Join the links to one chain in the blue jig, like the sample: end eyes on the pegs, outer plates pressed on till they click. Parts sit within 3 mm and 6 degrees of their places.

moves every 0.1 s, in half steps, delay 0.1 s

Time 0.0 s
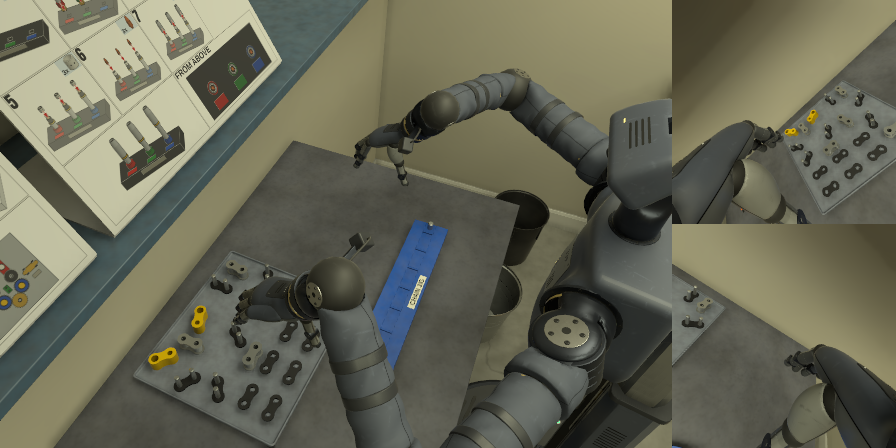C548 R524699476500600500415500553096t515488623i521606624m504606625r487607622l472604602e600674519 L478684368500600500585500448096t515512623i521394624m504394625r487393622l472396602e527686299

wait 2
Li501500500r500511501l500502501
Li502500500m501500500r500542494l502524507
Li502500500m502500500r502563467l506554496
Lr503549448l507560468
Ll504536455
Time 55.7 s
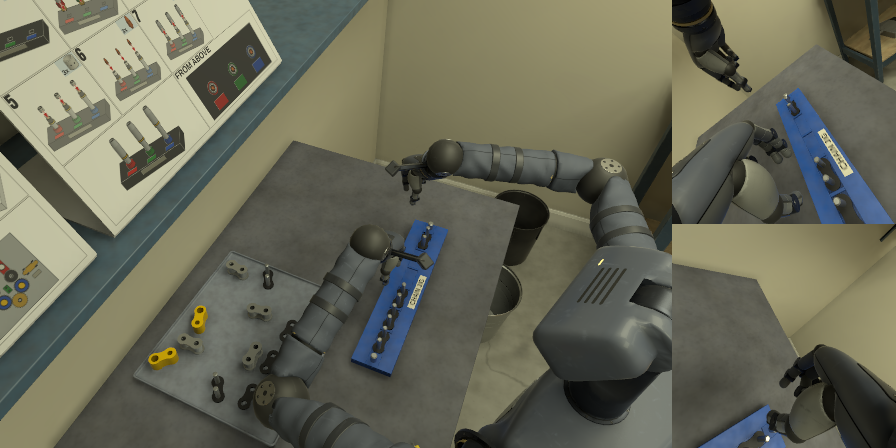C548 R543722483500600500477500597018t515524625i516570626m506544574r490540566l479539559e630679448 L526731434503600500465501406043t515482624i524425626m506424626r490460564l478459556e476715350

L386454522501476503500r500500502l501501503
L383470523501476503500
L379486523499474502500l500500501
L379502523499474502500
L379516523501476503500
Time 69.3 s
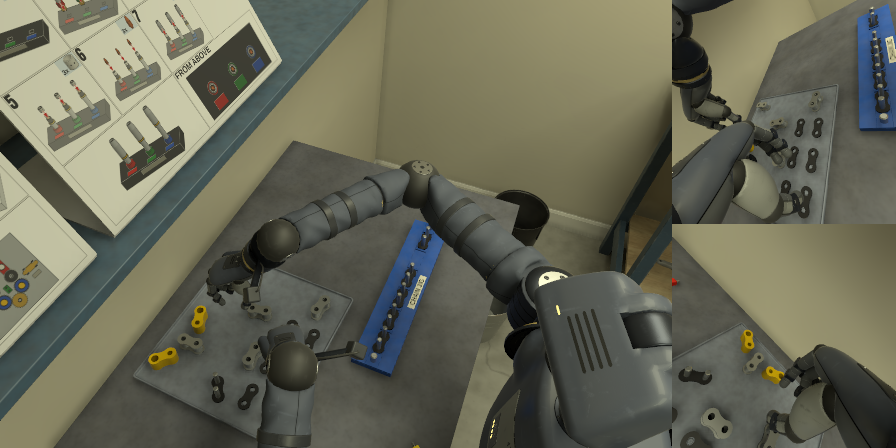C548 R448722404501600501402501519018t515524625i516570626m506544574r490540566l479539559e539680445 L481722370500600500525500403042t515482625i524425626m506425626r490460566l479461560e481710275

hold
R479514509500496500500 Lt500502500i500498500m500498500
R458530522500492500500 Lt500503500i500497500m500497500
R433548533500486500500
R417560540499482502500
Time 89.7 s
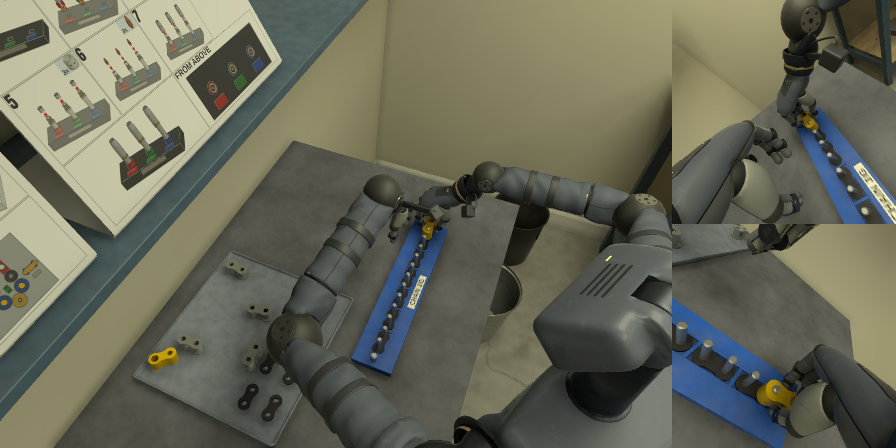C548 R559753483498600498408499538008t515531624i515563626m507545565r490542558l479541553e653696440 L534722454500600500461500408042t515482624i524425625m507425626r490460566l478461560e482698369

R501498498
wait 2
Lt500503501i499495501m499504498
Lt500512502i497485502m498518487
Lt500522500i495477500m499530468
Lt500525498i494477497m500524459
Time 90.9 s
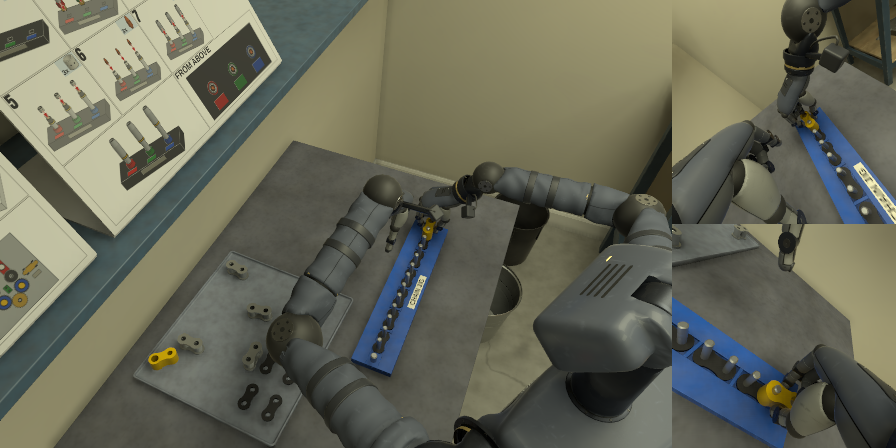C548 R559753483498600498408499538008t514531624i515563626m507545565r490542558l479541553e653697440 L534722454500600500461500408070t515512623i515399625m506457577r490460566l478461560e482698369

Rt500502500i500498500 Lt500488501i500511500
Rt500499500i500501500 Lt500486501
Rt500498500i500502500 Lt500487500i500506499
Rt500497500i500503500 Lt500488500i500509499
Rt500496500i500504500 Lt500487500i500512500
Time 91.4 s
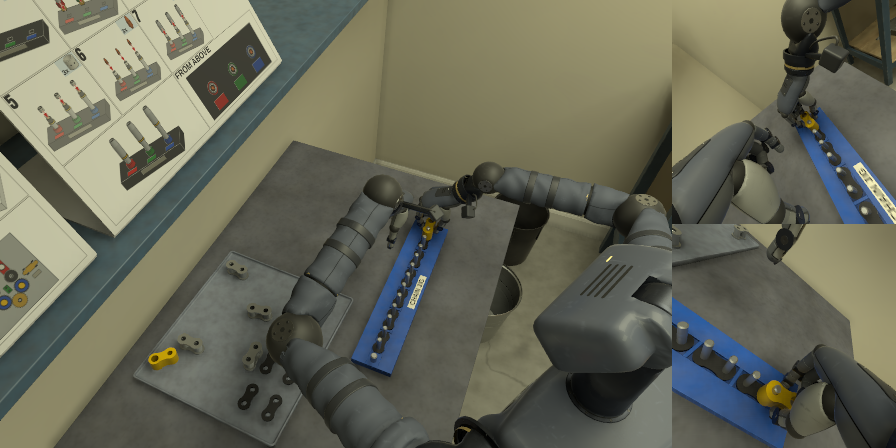C548 R559753483498600498408499538010t514529625i515564626m507545565r490542558l479541553e653697440 L534722454500600500461500408049t515497624i515410625m506456575r490460566l478461560e482698369

Rt500495500i499506500m500499503r500499503l500499502 Lt500488500i500512500
Rt501496500m500499505r500498503l500499504 Lt500489500i500512500
Rm500501504r500498504 Lt500491500i500505500
Ri500500499m499501504r500499503l500500503 Lt500493500i500505500
Lt500498500i500504500
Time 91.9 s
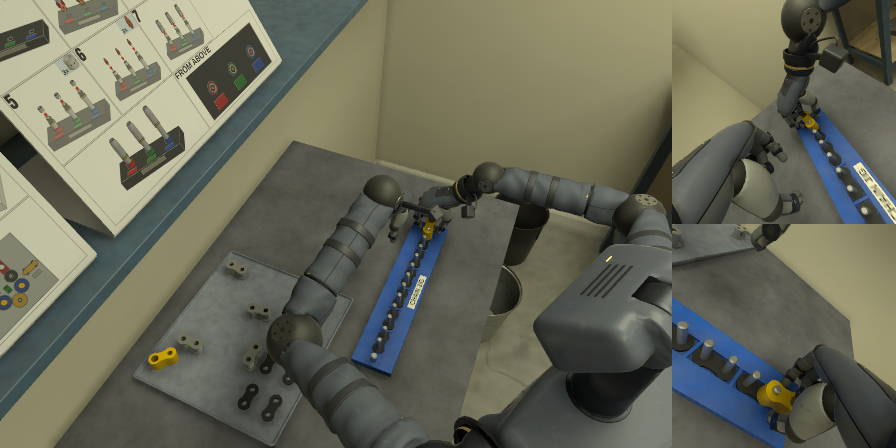C548 R559753483498600498408499538019t515524625i514571626m507544570r490540562l478539556e653697440 L534722454500600500461500408023t515480624i515427625m506457574r490460566l478461560e482698369

Rr500500502l500500502 Li500502500
Rm500500502 Lt500495499i500507499m500500498r500499498l501499498
Rr500500502 Lt500498500i500503500m500500499r500499500l501500500
R500496500r500501501 L497500498t500494499i500506499m500500498r500499499l500500499
R500474500m500499501 L476500489t500502500i500498500m500500501r500500501l500500501
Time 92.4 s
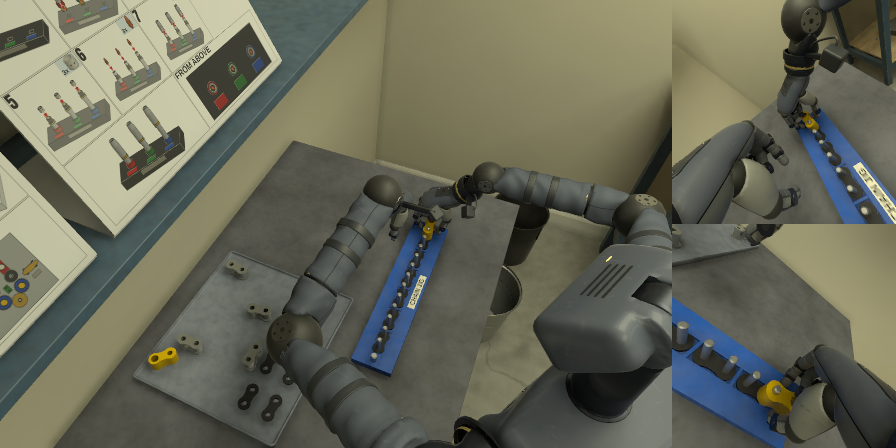C548 R559753483498600498408499538019t515523625i515571625m506544573r490539565l478539559e653697440 L534722454500600500461500408014t515474624i515433625m506457573r490460565l479461559e482698369

R496448495 L450500478500498500500
R479424481500502500500 L419500465501496498500
R460408466501504498500 L396500457501494498500
R439410449501506498500 L384500452500494500500
R426420439501508498500e454458515 L381500450498492499500
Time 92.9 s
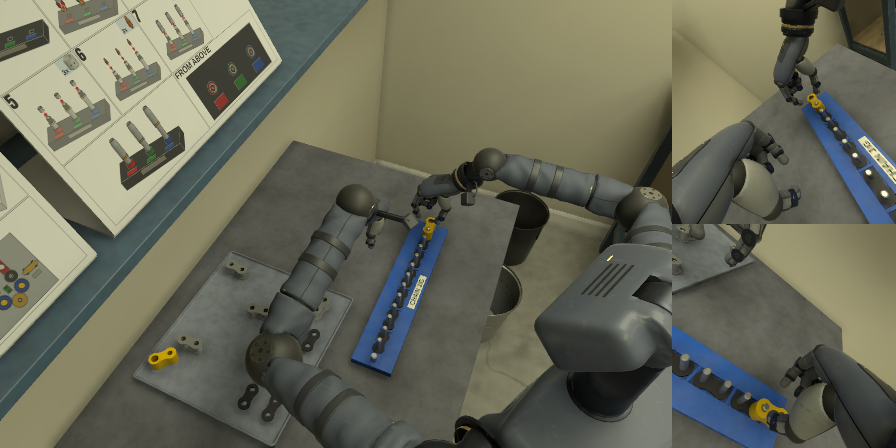C548 R555738480498600499408499540019t515523625i515571625m506543574r490540566l478540559e652691441 L518722448500600500464500407017t515476624i516431625m506457574r490460566l479461560e472700359

R417436432501510498500 L381500450498492499500e448498426
R414452425501510498500 L383500451499492502500
R408472420500510500500 L383508451499492502500
R406488419500510500500 L387526452498492499500
R403496419500510500500 L391542456500492500500
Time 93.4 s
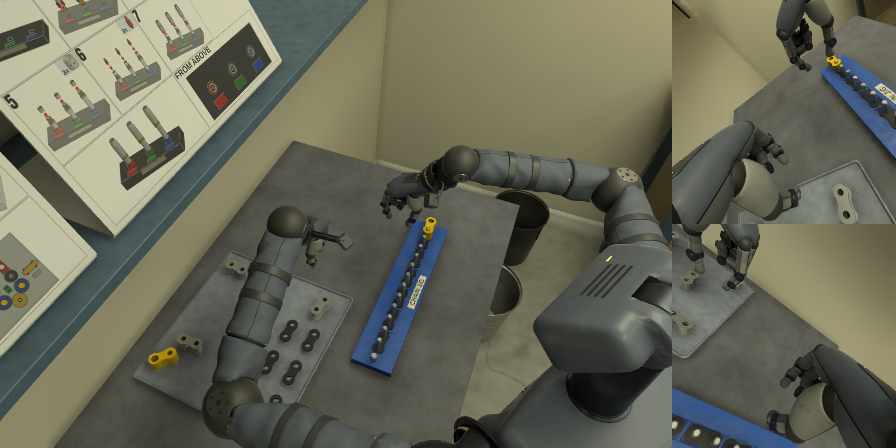C548 R533723461499600500412499548019t515523625i515571625m506543574r490540566l478540559e635682445 L486723434500600500471500404017t515476624i516431625m506457574r490460566l479461560e459701339

R402500421501510498500 L398560458500492500500
R407500424501508498500 L411572463500492500500
R416498429500506500500 L426574469500494500500
R437500445500504500500e428490482 L454566480
R458500465502504501500 L482550492
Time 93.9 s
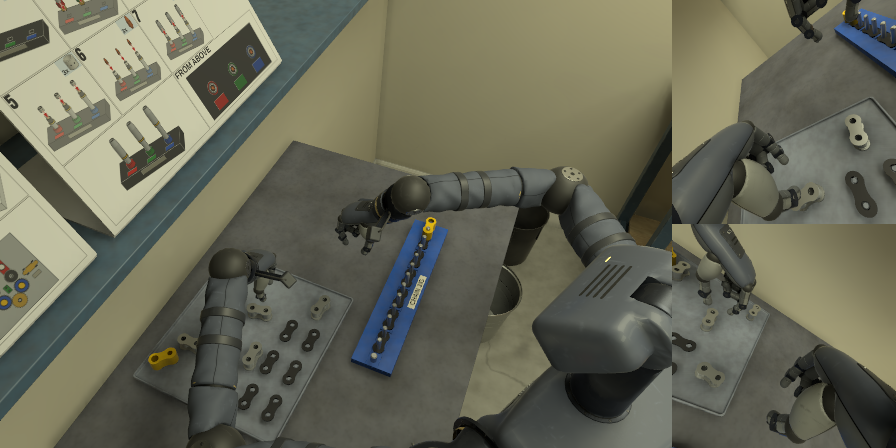C548 R507722440500600500416500555019t515523625i515571625m506543574r490540566l478540559e608681442 L460739423500600500477500403017t515476624i516431625m506457574r490460566l479461560e455707323

R480500482 L498528499
L502508501
hold
hold
hold
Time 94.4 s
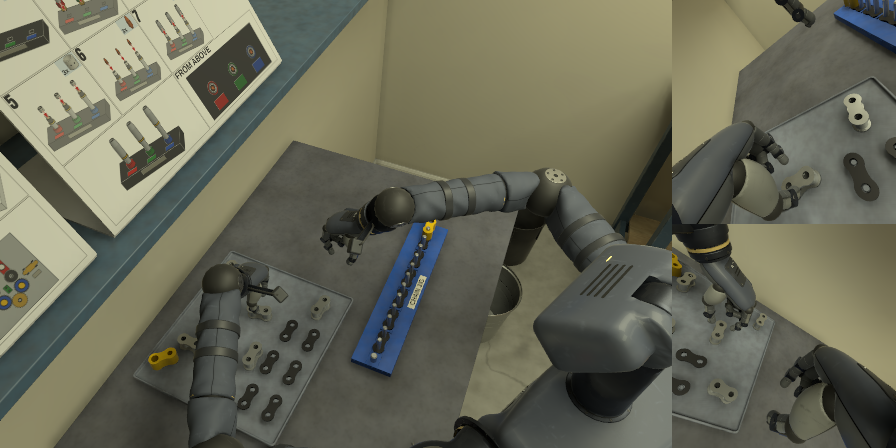C548 R502722435500600501417500556019t515523625i515571625m506543574r490540566l478540559e601679440 L457746422500600500478500403017t515476624i516431625m506457574r490460566l479461560e455709321

L500500500
hold
L501500503
hold
R499500502
hold
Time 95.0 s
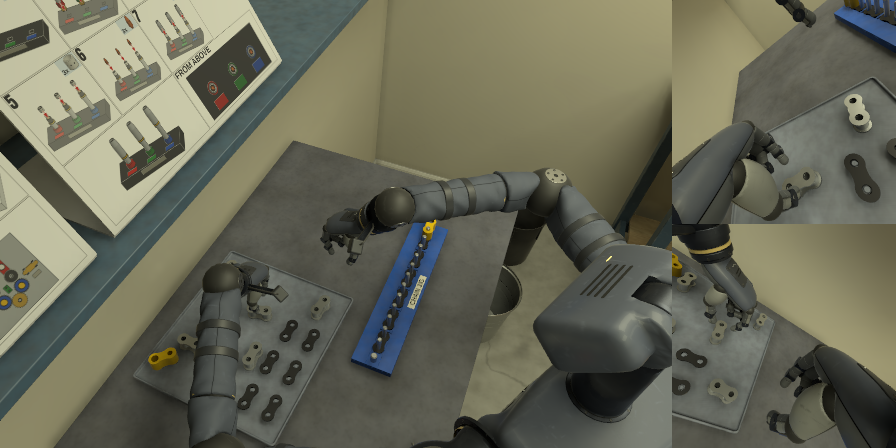C548 R502722435500600501417500556019t515523625i515571625m506543574r490540566l478540559e601680440 L457746422500600500478500403017t515476624i516431625m506457574r490460566l479461560e455709321

hold
R501500498 L498506496
L496512495500498500500
L497520498
L497526498e499502497
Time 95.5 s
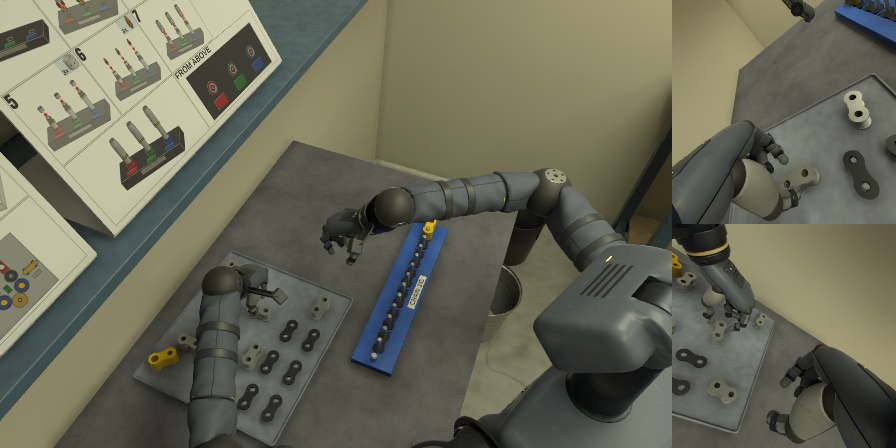C548 R502722435500600501417500556019t515523625i515571625m506543574r490540566l478540559e601680440 L457748422500600500478500402017t515476624i516431625m506457574r490460566l479461560e455710321

L498532499
L498534499
L503530499
L501520498
L500508500
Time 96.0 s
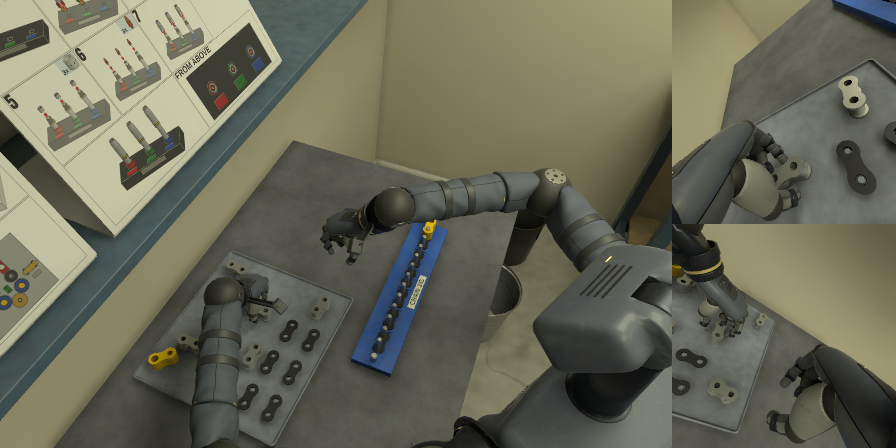C548 R502722435500600501417500556019t515523625i515571625m506543574r490540566l478540559e601680440 L456756422500600500478500402017t515476624i516431625m506457574r490460566l479461560e456712320

hold
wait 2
Rt500503499i500498500 Lt500496500i499504500
Rt501508498i501494499m500500498r500500499l501500499
Rt500502500i500499500m500501500r499500500l501500500 Lt500496500i500504500
Rt500498501m500500501r500500501 Lt500497500i501505500
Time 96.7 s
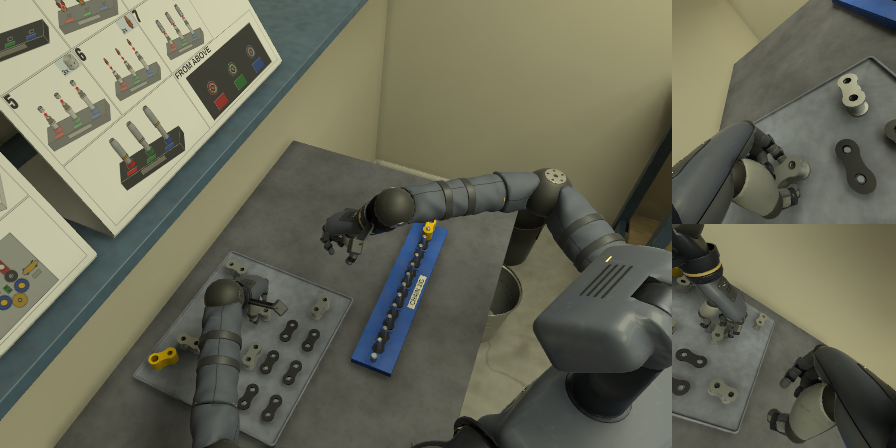C548 R502722435500600501417500556014t515527624i515569625m506543573r490540565l478540559e601680440 L456757422500600500478500402013t515473624i515434625m506457574r490460566l479461560e456712320

Rr500500501 Lt500497500i501505500
Rm500500501 Lt500497500i500505500
Rt500499500 Lt500497500i500505500
Lt500497500i500505500
Lt500497500
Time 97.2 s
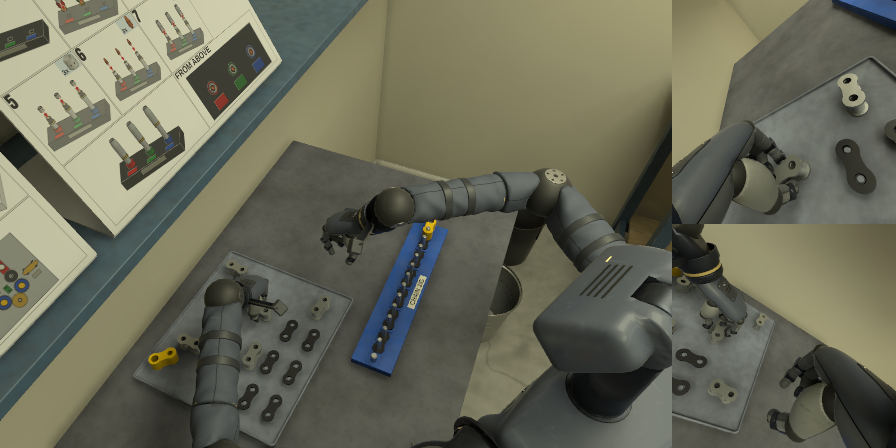C548 R502722435500600501417500556017t515525625i515570625m506543574r490540566l479540559e601680440 L456757422500600500478500402005t515469624i516441626m506457574r490460566l479461560e456712320

Lt500497501i500499500
Lt500501500i501502499
Lt500496499i501507498m500500499r500500499l500500499
Lt501492497i502511497m500500497r500500497l500500497
Lt500490497i501510497l501500497
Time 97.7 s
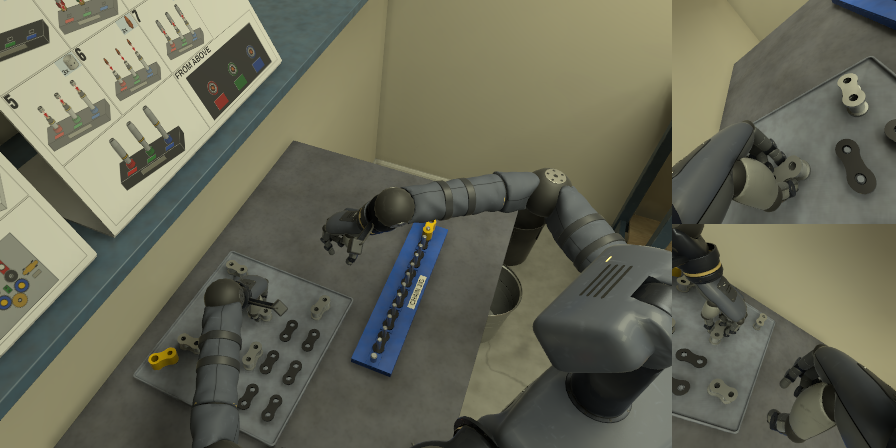C548 R502722435500600501417500556017t515525625i515570625m506543574r490540566l479540559e601680440 L456757422500600500478500402002t515467624i516444625m506457574r490460566l479461559e456712320

R512500507 L502484501t501490497m500500497r500500497
R535500520 L502458501m500500497r500500497l501499498
R563500536 L513428498499508502500m500500497l501500498
R589498551 L532404496499524502500t501492498m500500497r500500497l500500498
R601498558e606500517 L556398491500544500500
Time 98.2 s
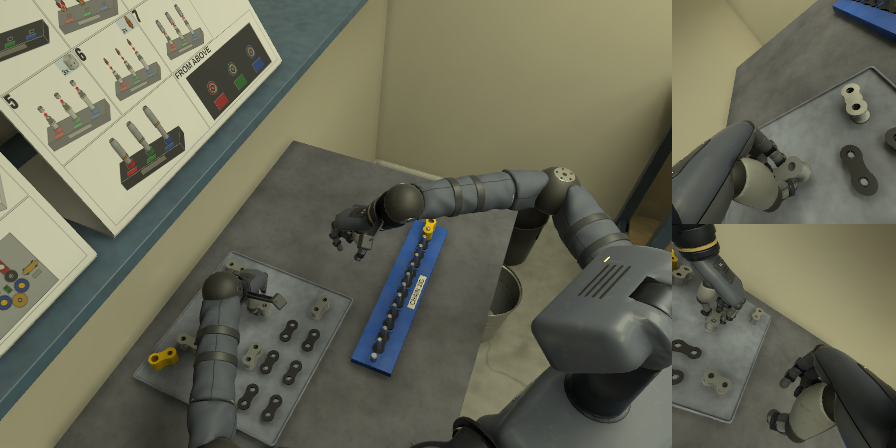C548 R508722439500600501417499556017t515525625i515570625m506543574r490540566l479540559e608680442 L457749421500600500476500403000t515465624i516445625m506456569r490460561l479460555e455710320

R601498558e605496509 L579404487500562500500m500500497r500499497l500500498
R586500551498500499500 L591420485500572500500
R562500537 L595436483498574499500m500500497r500499498l500499498
R536500521 L599456483498574499500
R516500509 L601472484498576499500e520490558
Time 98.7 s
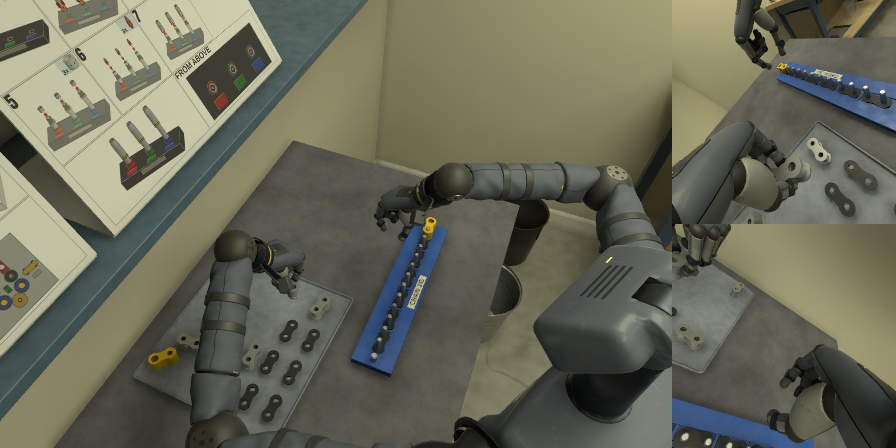C548 R532722453500600500417500556017t515525625i515570625m506543574r490540566l479540559e633681445 L478726418499600500429500430000t515465624i516445625m506456565r490459557l479460552e455703329

L604490483498576499500m500499498r499499499l500499499e525496561
L607506483498576499500e531506562
L611524483498576499500e539518561
L611538483498574499500e545522563
L605552482498570499500e548526557
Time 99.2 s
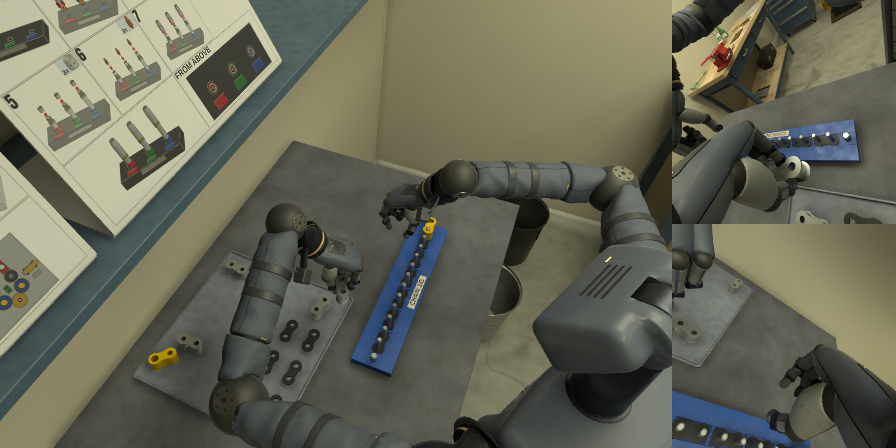C548 R534722454500600500417500556017t515525625i515570625m506543574r490540566l479540559e635681444 L506725414499600501400499493000t515465624i516445625m506455562r490458556l478459551e463703345

L595562483500560500500e547530547
L571564488500544500500
L538558494498522499500
L511540497
L501518498501500498500
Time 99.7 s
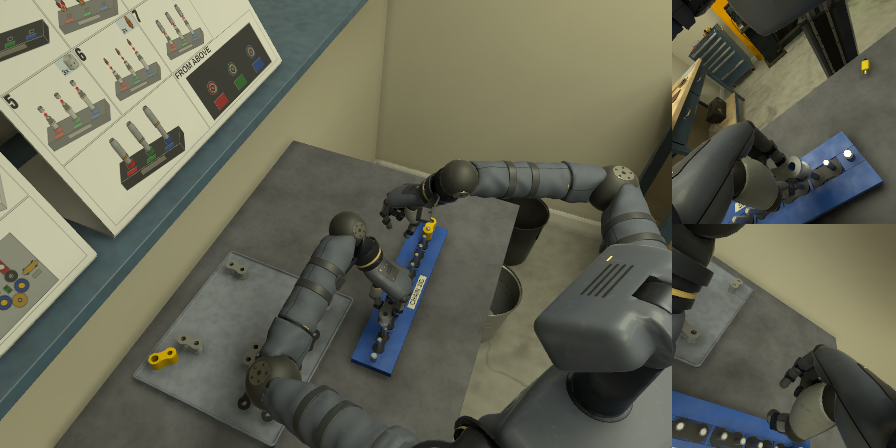C548 R534722454500600500417500556017t515525625i515570625m506543574r490540566l479540559e635681444 L527740410499600500408499539000t515465624i516445625m506455562r490458556l478459551e473711356

hold
hold
hold
hold
hold
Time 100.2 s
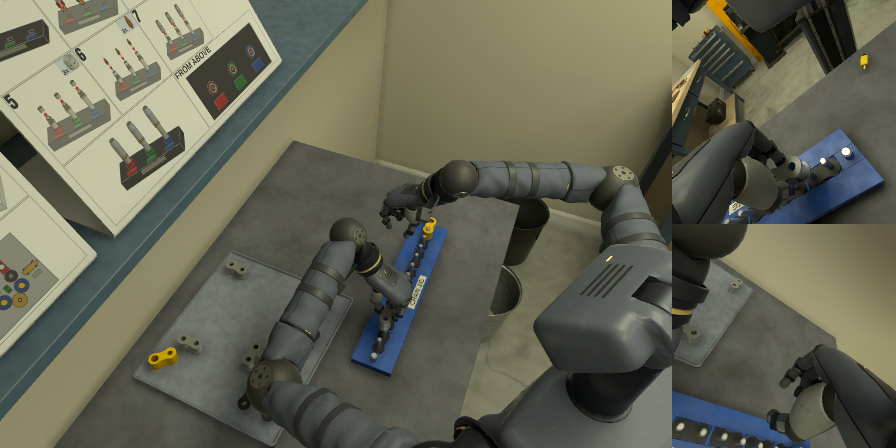C548 R534722454500600500417500556017t515525625i515570625m506543574r490540566l479540559e635681444 L528743410500600500408500539000t515465624i516445625m506455562r490458556l478459551e474713355

L502500501499498497500
L503500502500496493500
L503504499499496495500
L501508498
L500510500
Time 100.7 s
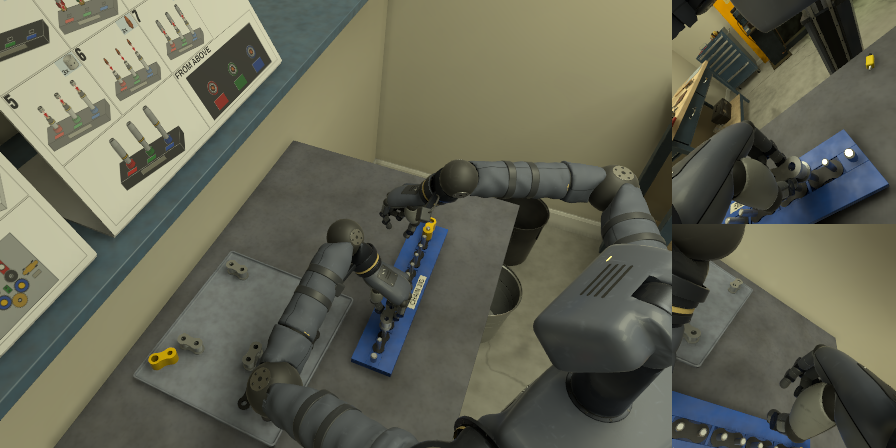C548 R534722454500600500417500556017t515525625i515570625m506543574r490540566l479540559e635681444 L528743410503600500407503537000t515465624i516445625m506455562r490458556l478459551e474714354

L500510500
L501510498
L501510498
L500512500
L500512500
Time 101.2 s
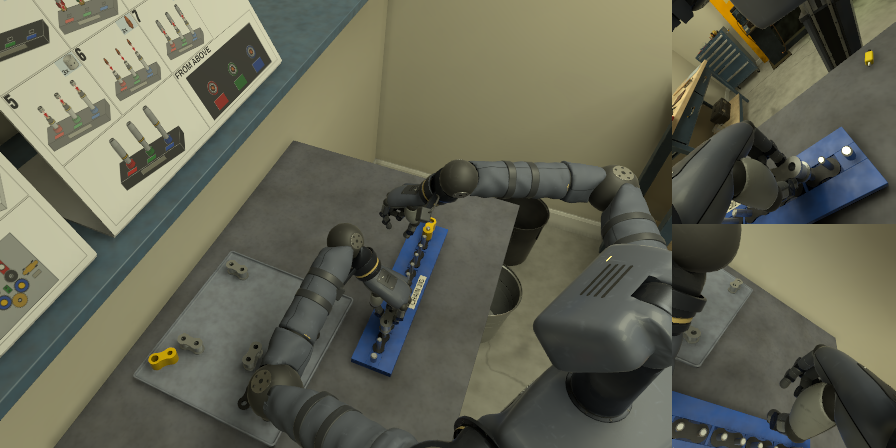C548 R534722454500600500417500556017t515525625i515570625m506543574r490540566l479540559e635681444 L528746410503600499407503537000t515465624i516445625m506455562r490458556l478459551e474715354

L500510500
L500508500
L500510500
L500510500
L500510500
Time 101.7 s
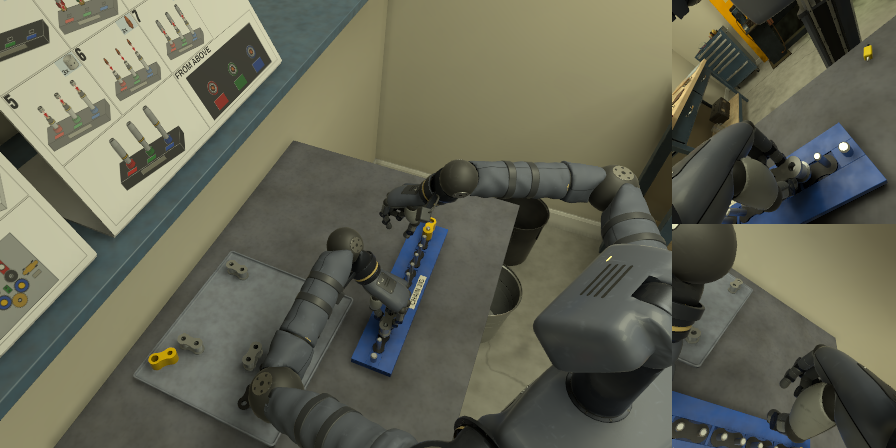C548 R534722454500600500417500556017t515525625i515570625m506543574r490540566l479540559e635681444 L528750411503600499407503537000t515465624i516445625m506455562r490458556l478459551e474716353

L501510498
L501512498
L500510500
L500510500
L500506500
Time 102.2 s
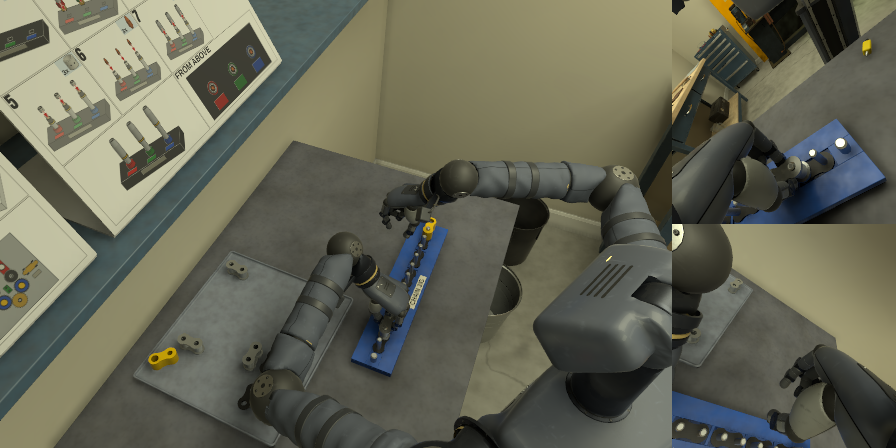C548 R534722454500600500417500556017t515525625i515570625m506543574r490540566l479540559e635681444 L528753411503600499407503537000t515465624i516445625m506455562r490458556l478459551e475718353

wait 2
L501500498t501494498i501507497r500499500
Lt500498499i500503499
Lt500501500i500499500r500501500
Lt500502500i500498500r500501500
Lt500503500i499497500
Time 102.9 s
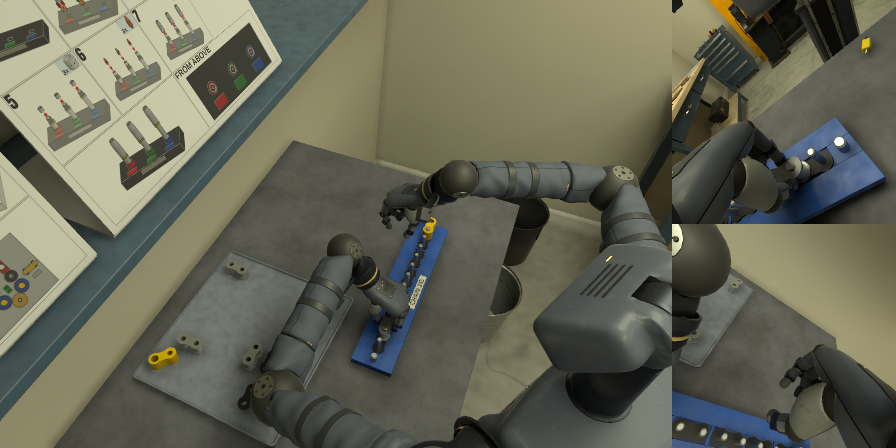C548 R534722454500600500417500556017t515525625i515570625m506543574r490540566l479540559e635681444 L528754410503600499407503537002t515467624i516444625m506455562r490458556l478459551e475718353

Lt500504500i499496500
Lt500509500i499488500m500500502r500501502l501502502
Lt500506500m500501507r500501506l501502505
Lm500501505l501502505
Lm500501507l500500502
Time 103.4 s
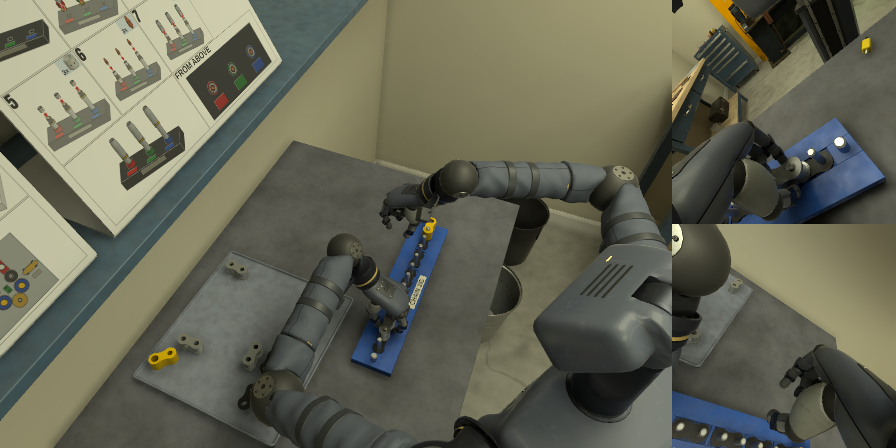C548 R534722454500600500417500556017t515525625i515570625m506543574r490540566l479540559e635681444 L528754410503600499407503537016t515475624i515432625m506456567r490460560l479461555e475718353

L500498500m500500505r500500502l500500502
L500480500m500500505r500500502
L497456501r500500502l501501502
L484432500500492500500r500500502l500500502
R497498498 L465418501500482500500r500500502l500500502e471460490
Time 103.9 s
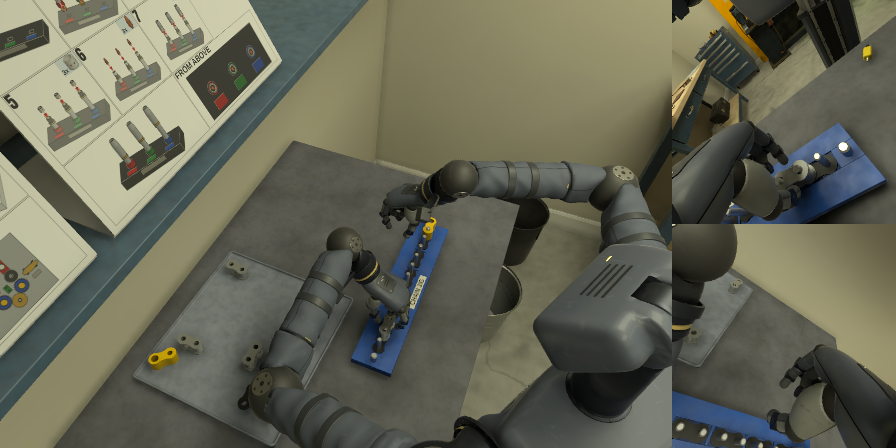C548 R534722454500600500417500556017t515525625i515570625m506543574r490540566l479540559e635681444 L527747411503600500407503536017t515476624i515431625m506457574r490460564l479461558e474716353

R480498486 L440416500500474500500e460454477
R459500472 L421422501500468500500
R434502455 L407434502499464502500
R414502444 L400444502499460502500
R405512436500502500500e398498490 L393460501499460502500
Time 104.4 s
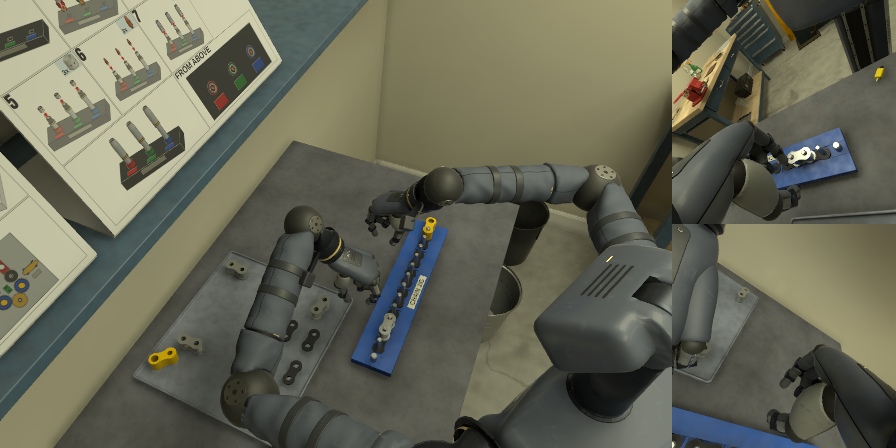C548 R523722447500600500417500556017t515525625i515570625m506543574r490540566l479540559e626681445 L508727411502600500400502509017t515476624i515431625m506457574r490460566l478461560e465706347

R403526433e397500483 L389476501499458502500
R405544436502502501500 L387488504501460503500
R414558441502502501500 L387496504500462504500
R426568448 L392500503498466503500e485480470
R437574457499502502500 L404500503499472502500e489480480
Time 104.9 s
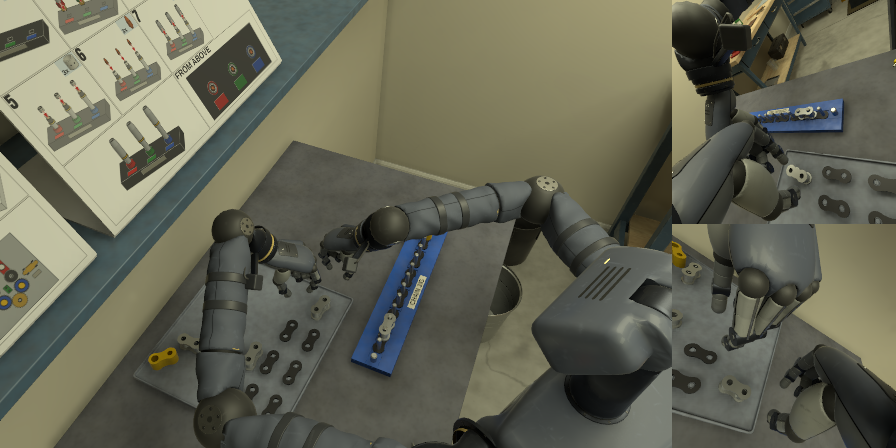C548 R498733430500600500418500557017t515525625i515570625m506543574r490540566l479540559e599684439 L478722412501600500404501472017t515476624i515431625m506457574r490460566l478461560e457701336

R460564473 L426498501499482502500
R484552488 L451500502499488502500
R498528499 L476500502
hold
L500498500
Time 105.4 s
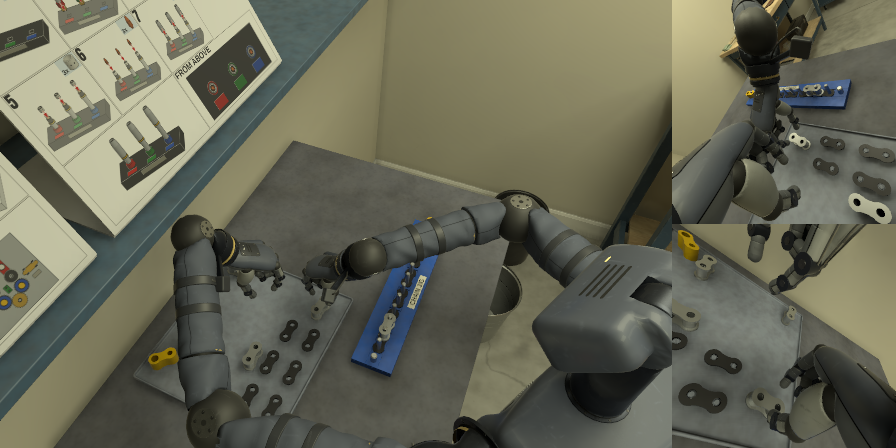C548 R491746425500600500419500558017t515525625i515570625m506543574r490540566l479540559e589692434 L463722412500600499409500459017t515476624i515431625m506457574r490460566l478461560e456698333

L501498498502500501500
R500500500
L500500500
R502502501
R500516500
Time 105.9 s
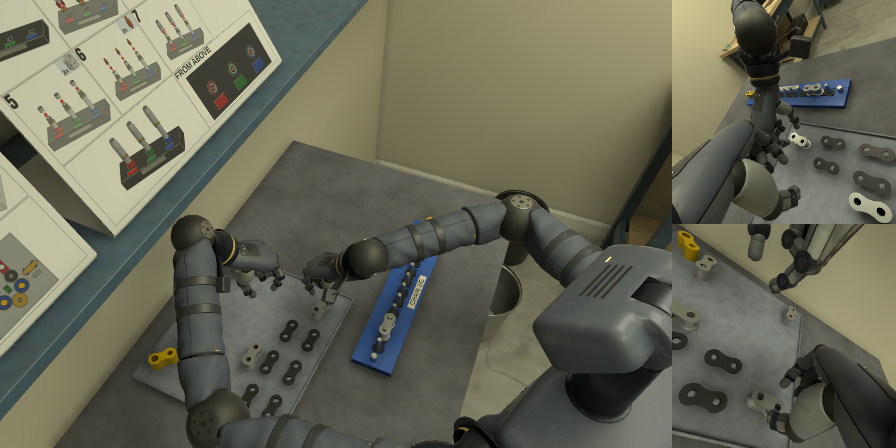C548 R491746425500600500419500558017t515525625i515570625m506543574r490540566l479540559e589692434 L463722412500600500409500459017t515476624i515431625m506457574r490460566l478461560e456698333

R498530499
R498540499501500498500
R500540500
R500532500
R500522500
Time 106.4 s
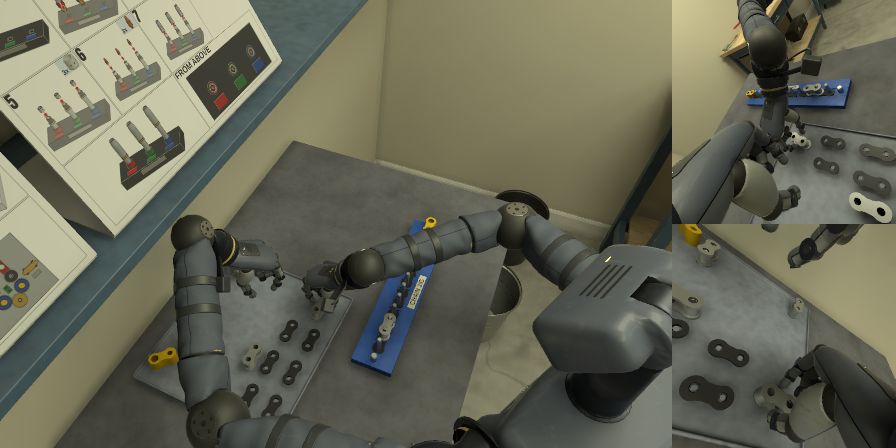C548 R491755425501600500419500558017t515525625i515570625m506543574r490540566l479540559e588697433 L463722412500600500409500459017t515476624i515431625m506457574r490460566l478461560e456698333

R501512498
hold
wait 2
Rt500506500i500496500
hold
Rt500505500i500496500
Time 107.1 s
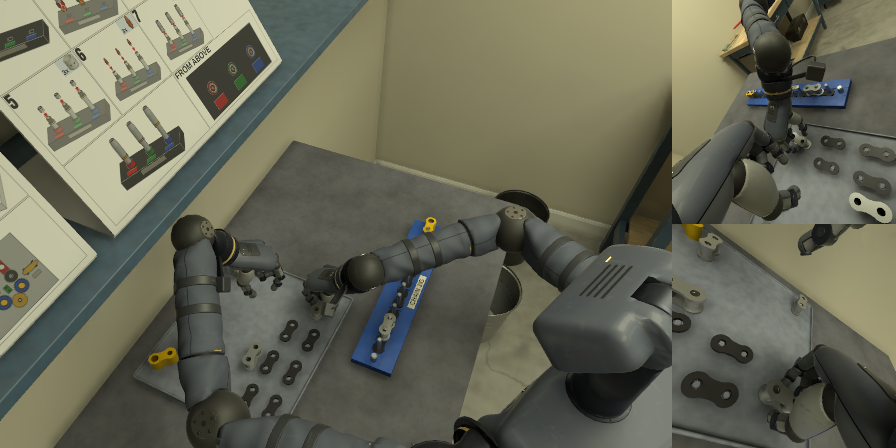C548 R491757425500600500419500558015t515526625i515569625m506543574r490540566l479540559e588698433 L463722412500600500409500459017t515476624i515431625m506457574r490460566l478461560e456698333

Rt500504500i500496500
Rt500504500i500496500
Rt500505500i500495500
Rt500505500i501495500
Rt500505500i501495500
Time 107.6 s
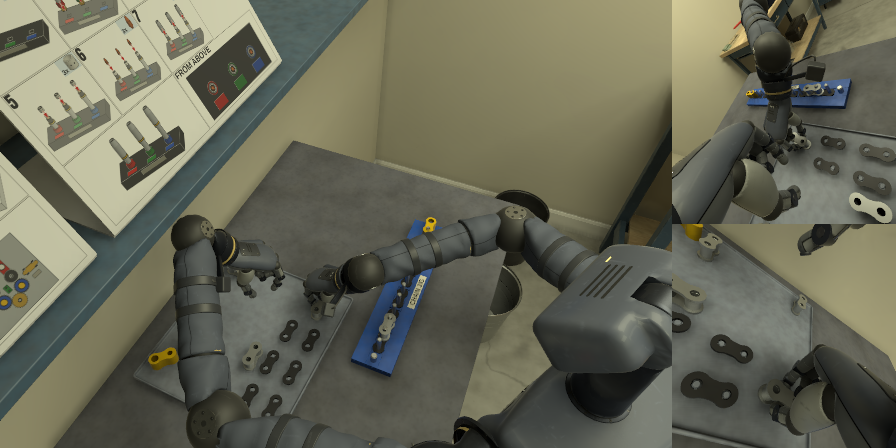C548 R491757425500600500419500558004t515534625i515562625m506543574r490540566l479540559e588698433 L463722412500600500409500459017t515476624i515431625m506457574r490460566l478461560e456698333

Rt500499500i501495500
Rt500502499i500499499
Rt500507498i500495498m500500499r500500499
Rt501512496i501492497m500500497r500500497l500500497
R500488500t501511496i501491497 L492500498500498500500
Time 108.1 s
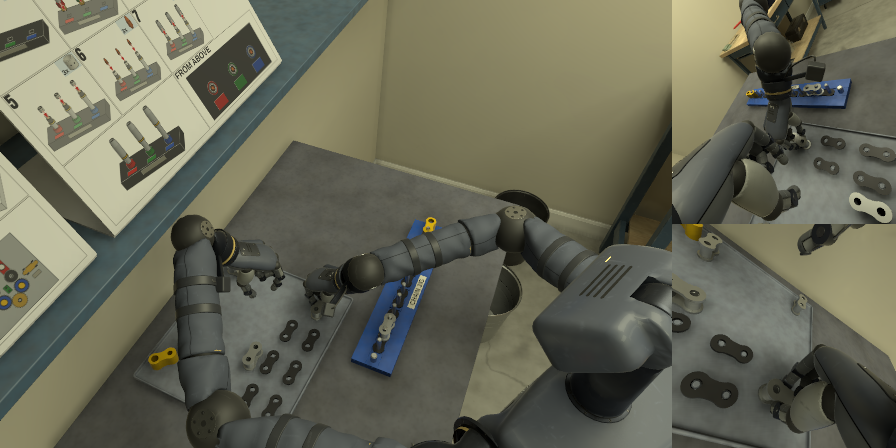C548 R491757425501600500419500558000t515536624i516558625m506544574r490540566l479540559e588699433 L463722412500600500409500459017t515476624i515431625m506457574r490460566l478461560e456698333

R500466500t501509497m500500497r500500497e500476504 L472500493500490500500
R505440503m500500497r500500497l501501498e504462509 L448500486500480500500
R514414508500498500500m500500497r500500497l501501498e514450515 L425502478500468500500
R527402518500496500500m500500497r500500497l500501498 L409510473500456500500
R544400532500494500500 L403522472500446500500
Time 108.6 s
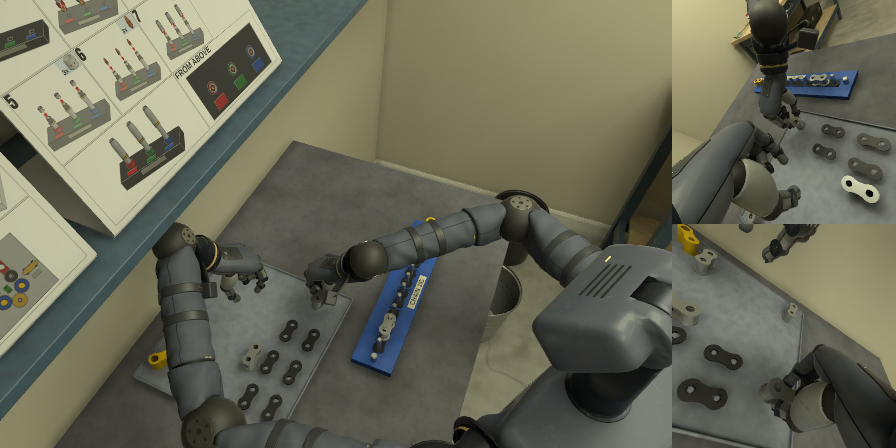C548 R492746426500600500418500558000t515539624i516558625m506544569r490540561l479540555e590691435 L452722409500600500415500447017t515476624i515431625m506457574r490460566l478461560e454697329

R561412542500492500500m500500497r500501497l500500498 L404538475500442500500
R574426552500492500500 L412556477500442500500
R580444557498492499500m500500497l500501498e587472525 L421568480501448503500e495518456
R580466557498492499500m500500497r499501499e589482521 L437570485501458503500e498514464
R572484551500494500500e580494513 L456564489502470501500e501520478
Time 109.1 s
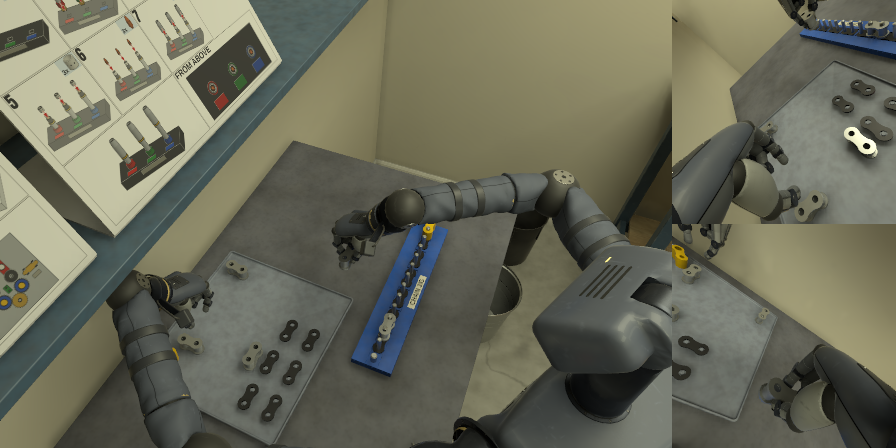C548 R509724438500600501415500552000t515539624i516558625m507544565r490541557l479541552e609681442 L427734403501600500452500412017t515476624i515431625m506457574r490460566l478461560e452700317

R554496538500496500500 L478554494502484501500e502520488
R533500523m500501499r500501499l500500499 L494536499
R515500511 L498516499
hold
L501500498
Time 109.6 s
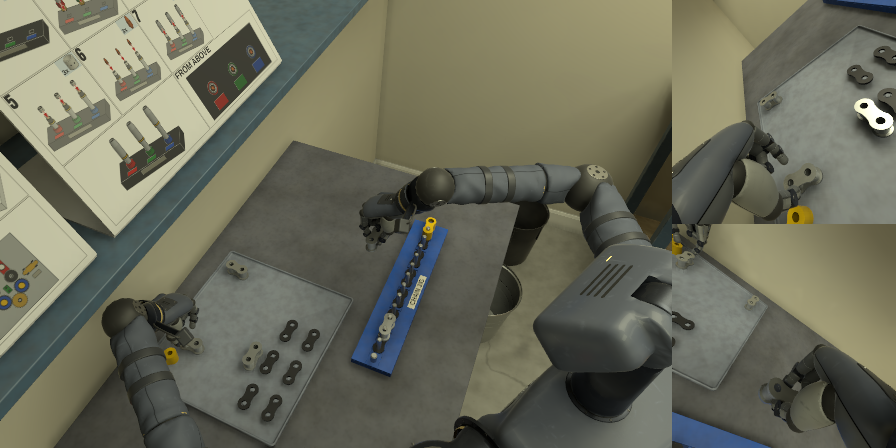C548 R521722447500600500413500550000t515539624i516558625m507545563r490542556l478542551e622681444 L421746401500600500465500406017t515476624i515431625m506457574r490460566l478461560e452704314

hold
L502502501
L502508504
L504516505
L504524505
